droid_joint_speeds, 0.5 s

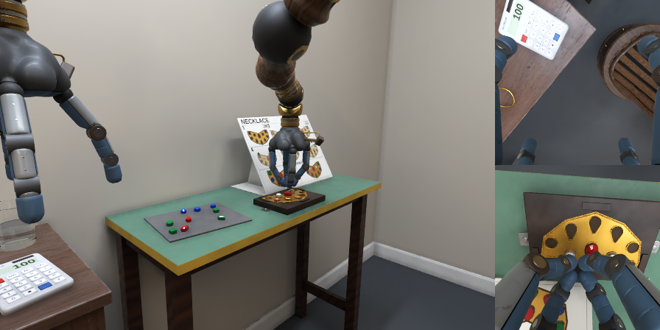R joints -13 52 84 66 -52 -79 -108, 701 -507 64, 0 0 -100, 59 81 0, 10, tips 0 -14 180, 14 1 180, 0 15 180, -15 1 179. L joints 72 50 -105 130 50 -105 148, 469 219 223, 0 0 -100, 0 -100 0, 195, tips 0 110 179, 110 0 179, 0 -110 179, -110 0 179. Torso joints 526. Camera -4 240 323, 76 -62 -20, -63 -78 0

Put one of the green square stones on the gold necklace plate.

[-0.40, 0.12, 0.26, 0.08, -0.18, 0.11, 1.36, 0.88, 0.000, -0.004, 0.001, 0.003, -0.002, -0.001, 0.000, 0.001, -0.001, -0.003, -0.002, 0.001, 0.00, 0.00, 0.00, 0.00, 0.00, 0.00, 0.00, 0.00, 0.000, 0.000, 0.000, 0.000, 0.000, 0.000, 0.000, 0.000, 0.000, 0.000, 0.000, 0.000, 0.002]
